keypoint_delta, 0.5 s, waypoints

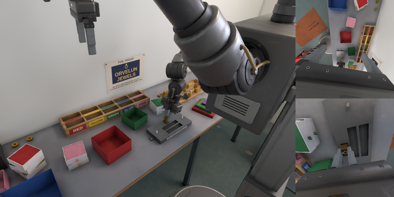R 136 645 784, -15 99 1, 64 10 -77, 17. L -177 177 552, 0 100 0, -49 0 87, 110. Base. Camera 703, 2 55 83, 100 -4 0

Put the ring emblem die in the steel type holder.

R485511501537505485515499511 L501501500499499500498499500 B500500500
